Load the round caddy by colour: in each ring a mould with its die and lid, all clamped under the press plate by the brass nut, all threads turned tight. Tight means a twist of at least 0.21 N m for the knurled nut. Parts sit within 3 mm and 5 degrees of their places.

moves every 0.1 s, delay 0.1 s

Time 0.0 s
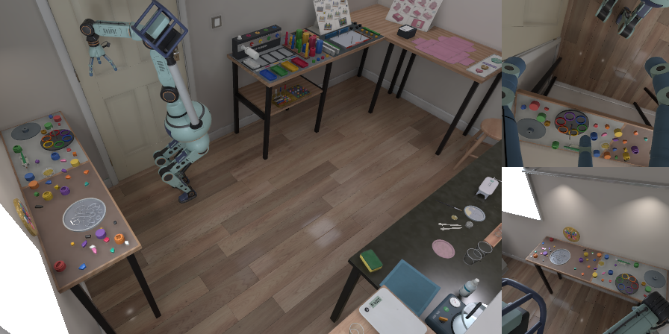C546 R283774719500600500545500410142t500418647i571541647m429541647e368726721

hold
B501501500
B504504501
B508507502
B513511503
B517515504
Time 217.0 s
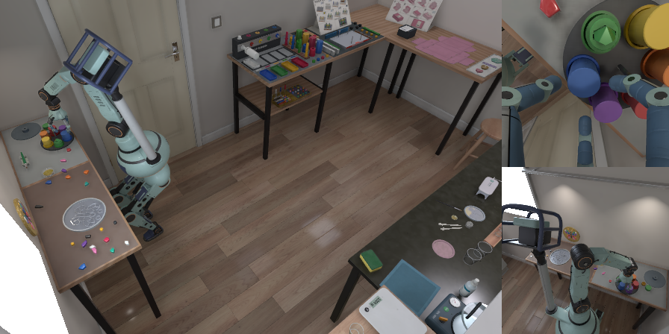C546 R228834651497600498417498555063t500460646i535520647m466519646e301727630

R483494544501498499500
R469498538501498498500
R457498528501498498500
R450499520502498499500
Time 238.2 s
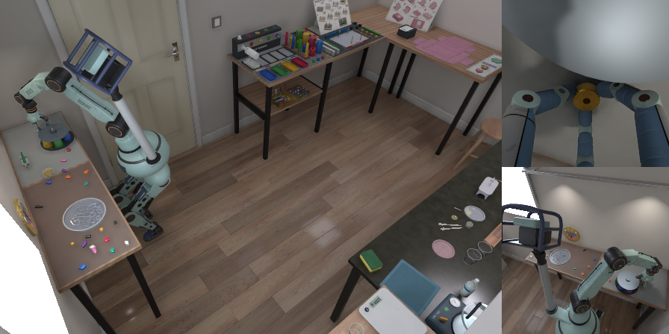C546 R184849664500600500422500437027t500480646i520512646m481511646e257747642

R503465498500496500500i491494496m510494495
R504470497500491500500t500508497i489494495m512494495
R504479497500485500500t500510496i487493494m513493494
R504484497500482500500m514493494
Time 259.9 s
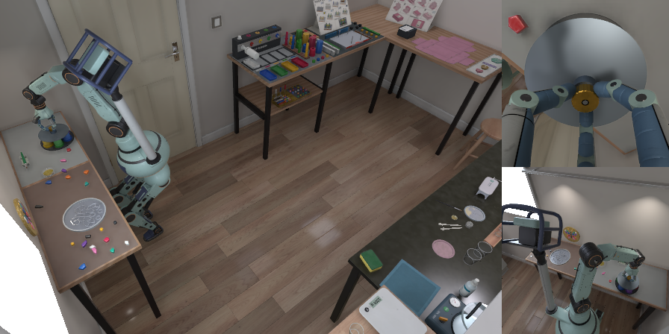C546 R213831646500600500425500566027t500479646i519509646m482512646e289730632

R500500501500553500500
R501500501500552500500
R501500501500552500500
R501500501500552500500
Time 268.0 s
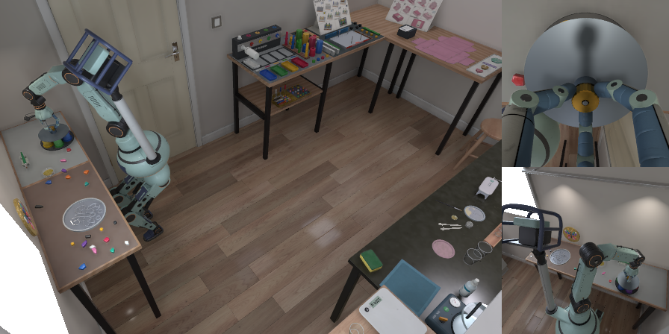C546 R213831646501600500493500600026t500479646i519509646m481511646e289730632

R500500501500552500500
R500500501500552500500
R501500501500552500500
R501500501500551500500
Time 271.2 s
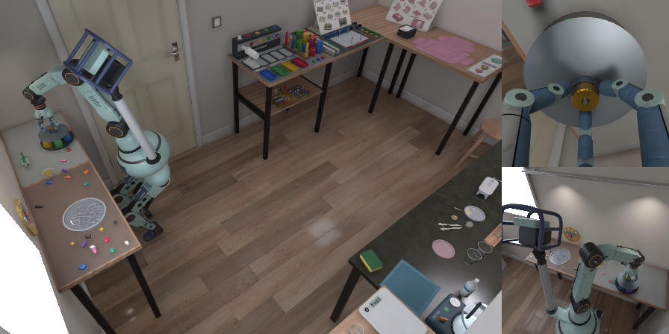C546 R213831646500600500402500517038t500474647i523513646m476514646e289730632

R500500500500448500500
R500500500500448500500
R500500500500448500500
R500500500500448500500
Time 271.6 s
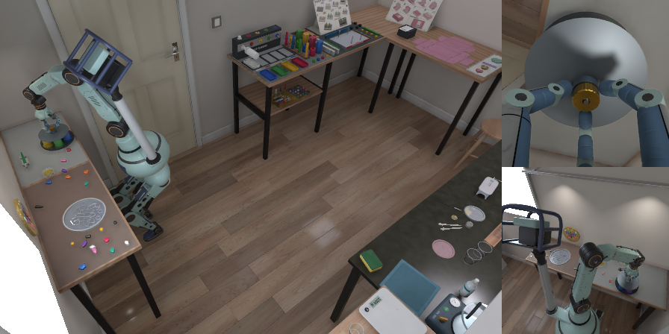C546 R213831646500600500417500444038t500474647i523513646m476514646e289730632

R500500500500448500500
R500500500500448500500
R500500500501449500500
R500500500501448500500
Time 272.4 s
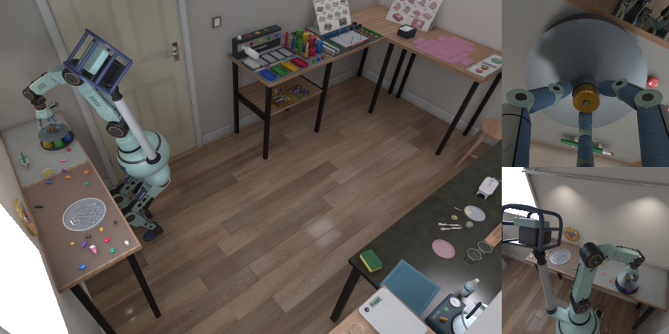C546 R213831646500600500555500417038t500474647i523513646m476514646e289730632

R500500500500458500500
R500500500500469500500
R500500500500483500500
hold
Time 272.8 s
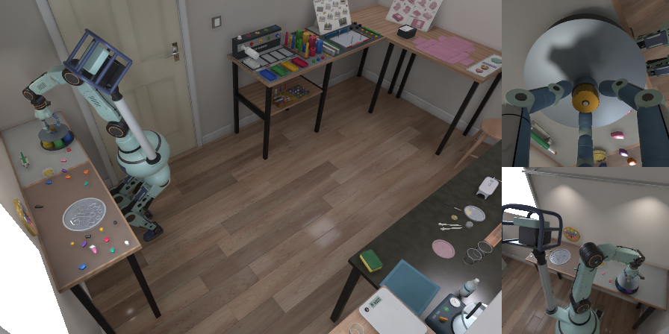C546 R213831646500600500591500459038t500474647i523513646m476514646e289730632

hold
R500500500500503500500t500506500i496498500m504498500
R500500500500507500500
R500500500500514500500t500506500i496498500m504498500
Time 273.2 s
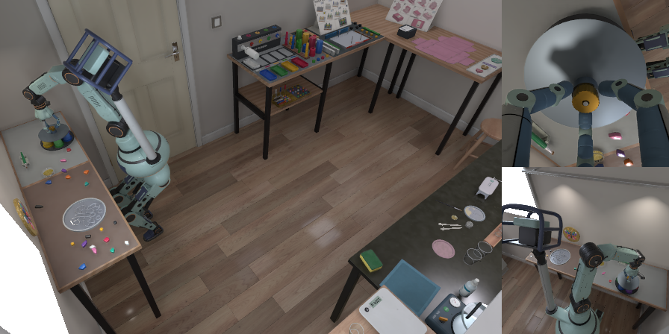C546 R213831646500600500590500457034t500476647i522513647m478513647e289730632

R500500500500522500500i496497500m501499500
R501500500500535500500t500500499i496497500m500499500
R501500500500547500500t500506498i494497498m506496498
R500501500500552500500t500514494i484493492m517490492
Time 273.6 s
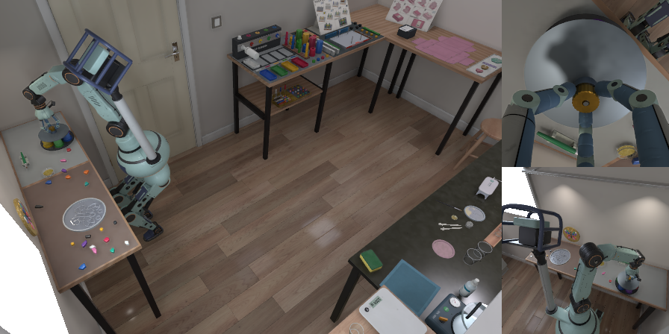C546 R213831646500600500565500424030t500478647i520509647m479513647e289730632

R499501500500553500500t500522490i475489485m525485485
R500500499500554500500t500522488i473488483m526484483
R500500499500553500500t500521489
R499500499500554500500m525484484
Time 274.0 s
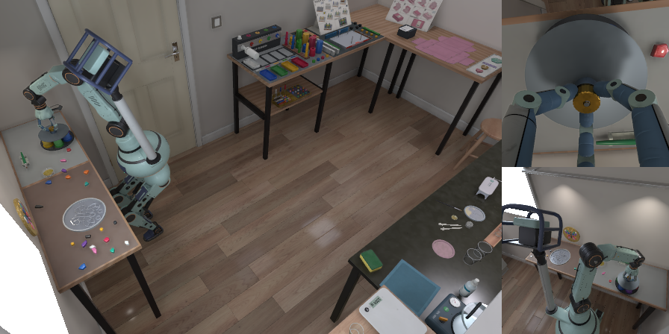C546 R213831646500600500491500400025t500481646i519509646m481512646e289730632

R499499499500554500500i472489483
R499499499500554500500t500520489i472490483m524483484
R499500499500554500500
R499500500500553501500i470492483m522482485
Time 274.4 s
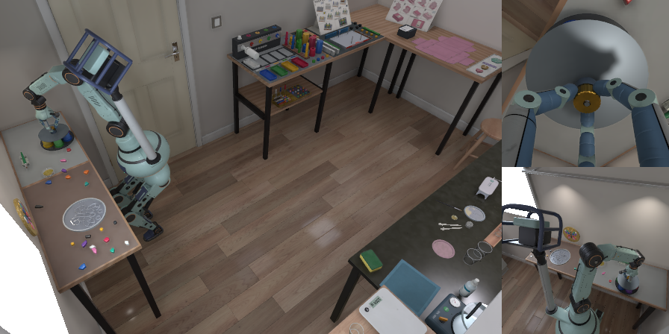C546 R213831646501600500422501437025t500481646i520507646m483513646e289730632

R498499500500551501500
R498499500499539500500
R498499500500526500500i468496483m520478485
R498499501500519501500
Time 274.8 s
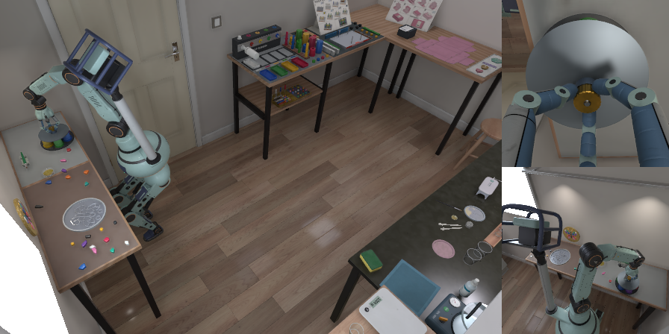C546 R214831646501600500400501497026t500481646i521506646m484515646e289730632

R498499501500518501500i467497483m519477485
R500500500500500500500
Ri467498482m519477485
hold
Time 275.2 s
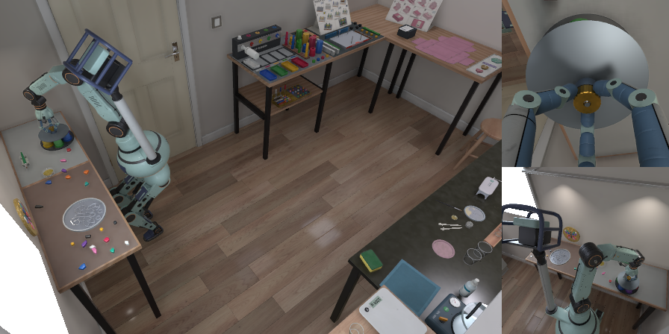C546 R214831646501600500400501508025t500481646i520508646m482513646e289730632

hold
hold
R499500502500502500500
R499500502500507500500
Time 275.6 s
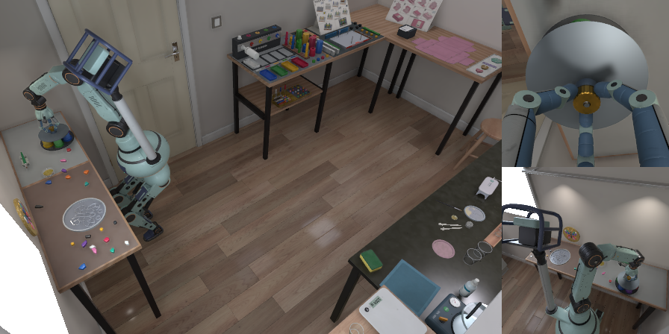C546 R214831646501600500400501507025t500482646i519509646m481512646e289730632

R500500502500513500500
R500500502500514500500
R500500502500512500500
R499500502500508500500
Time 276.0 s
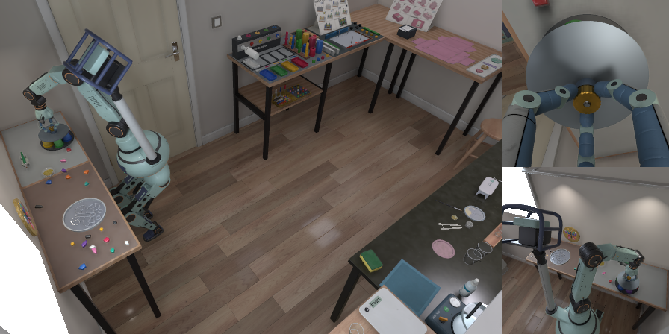C546 R214831646501600500403501523026t500482646i519509646m482513646e289730632

Rt501519490i467497482m521477484
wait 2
R500499502t500510496i482498493m512489494
R500498502t500501500i499500500m501500500
R499497502t500498500i502501500m498501500
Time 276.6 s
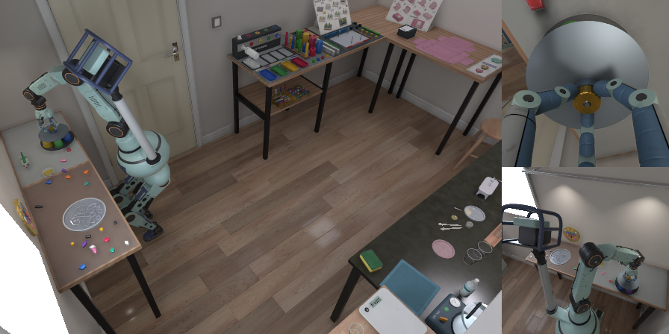C546 R214831646501600500404501527026t500481646i520508646m482514646e289730632

R499496501t500496500i503502500m496501500
R500491501t500489499i507507499m490504500
R500484501t500481499i512511499m487505500
R501475501t500486500i510509500
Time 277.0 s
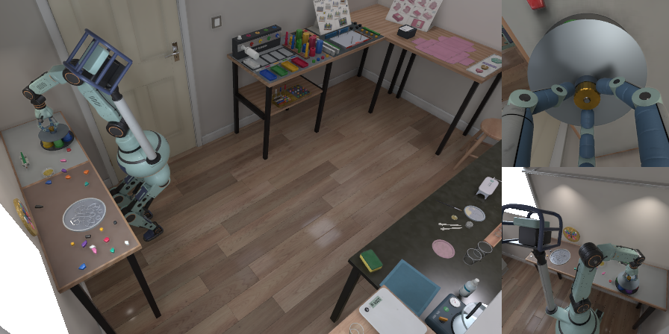C546 R214829646501600500404501528036t500476646i524510647m478516646e290729632

R501468501i505505500m494502500
R505464504m497500500
R509463507
R513470509
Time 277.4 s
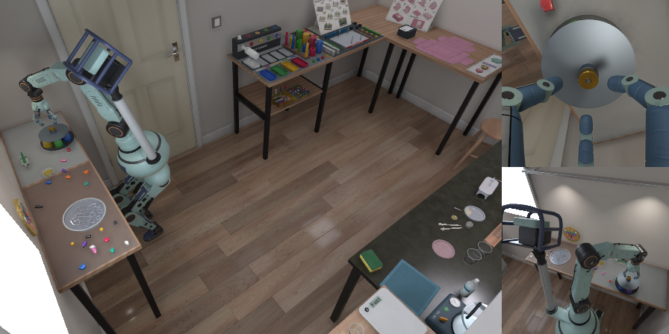C546 R214816647500600500404500528060t500462646i533519646m468519646e296728631

R515477511
R512484509
R508490506
R505494504
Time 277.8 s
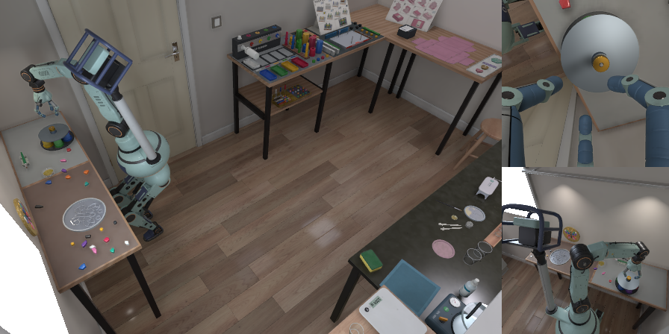C546 R220805651500600499404500528060t500462646i533519646m467519646e302727630

hold
hold
R500500500
hold
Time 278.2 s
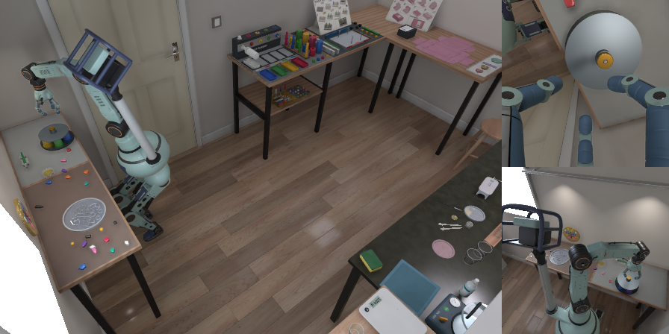C546 R222804652500600499404501528060t500462646i533519646m467519646e303727630

hold
hold
hold
hold
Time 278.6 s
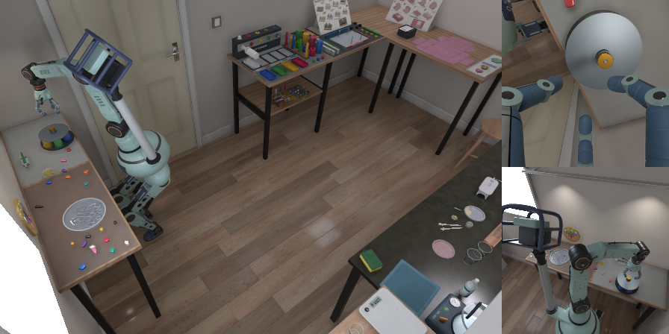C546 R222804652501600500404501528060t500462646i533519646m467519646e304727630

hold
hold
hold
hold
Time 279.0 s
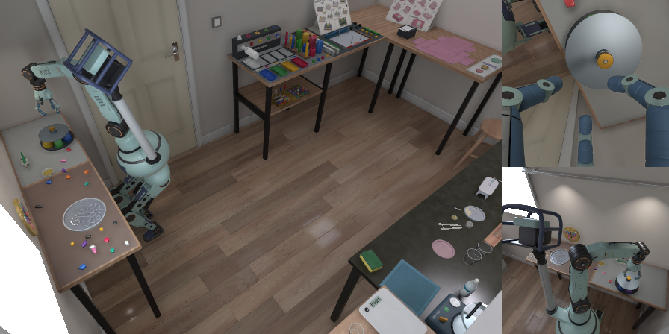C546 R222804652501600500404501528060t500462646i533519646m467519646e304727630

done
